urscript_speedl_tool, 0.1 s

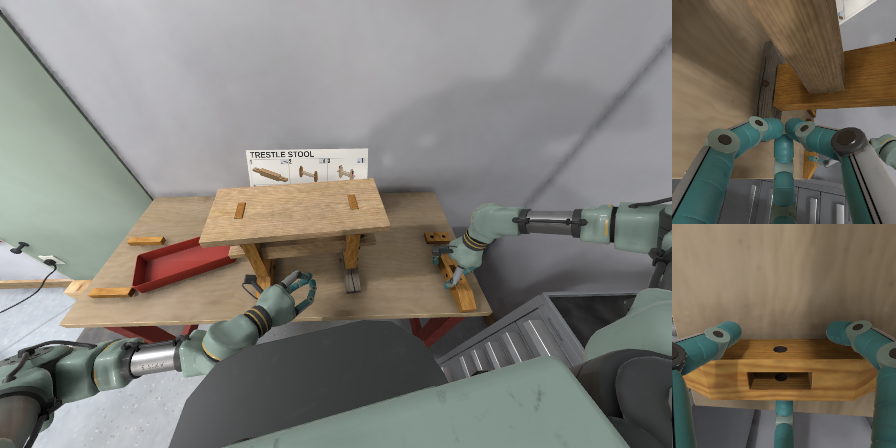R 360 634 360, -7 100 -4, 43 6 90, 83, tips 0 -49 146, 43 24 147, -43 25 147. L -74 541 283, 54 37 75, 0 -90 45, 3, tips 0 10 147, 8 -5 147, -9 -5 146. Base. Camera 668, 0 75 67, 100 0 0

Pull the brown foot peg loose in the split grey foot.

speedl(in_tool([0.008, -0.006, -0.113, 0.00, 0.00, 0.00]), a=5) # right
rq_move(107) # right
set_thumb([0.000, 0.000, 0.000]) # right
set_index([0.000, 0.000, 0.000]) # right
set_middle([0.003, -0.010, 0.001]) # right
speedl(in_tool([0.000, 0.000, 0.000, 0.00, 0.00, 0.00]), a=5) # left
rq_move(248) # left
set_thumb([0.000, 0.000, 0.000]) # left
set_index([0.000, 0.000, 0.000]) # left
set_middle([0.000, 0.000, 0.000]) # left
set_base([0.000, 0.000, 0.00])
